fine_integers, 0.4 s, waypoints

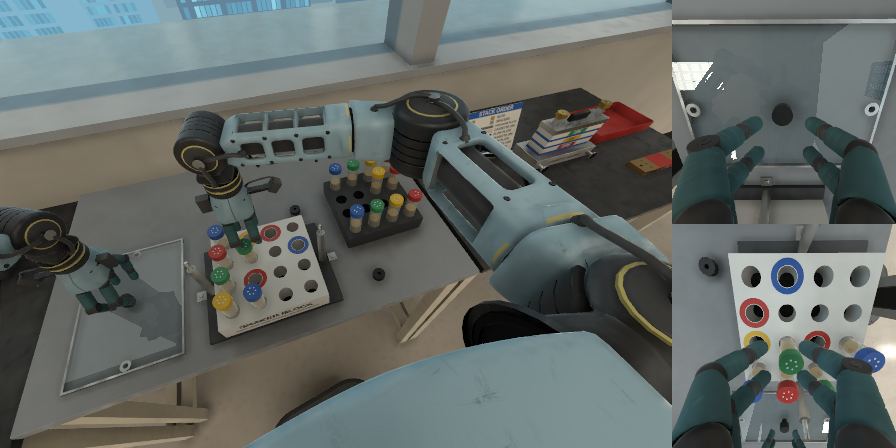R 484 -10 152, 0 0 -100, -99 13 0, 31, tips 19 -24 131, 19 23 131, -19 22 131, -19 -23 131. L 523 271 68, 0 0 -100, 99 -15 0, 43, tips 19 29 131, 19 -30 131, -19 -30 131, -19 30 131. Base. Camera 120 -31 609, 53 -27 -81, -45 -89 0
48359,-1006,15204,-20752,23562,-69,3081,1887,-2397,13079,1857,2304,13119,-1857,2210,13078,-1857,-2251,13106,52342,27142,6750,23748,20518,-38,4296,1856,2943,13125,1857,-2973,13081,-1857,-2972,13081,-1857,2956,13131,0,0,0

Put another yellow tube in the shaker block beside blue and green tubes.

50121,-11648,15778,-20763,23583,-41,3239,1846,-2454,13113,1857,2425,13118,-1857,2484,13126,-1857,-2529,13102,52355,27069,6769,23759,20528,-17,4347,1856,2965,13128,1857,-3006,13071,-1857,-3005,13071,-1857,2930,13158,0,-5,-1
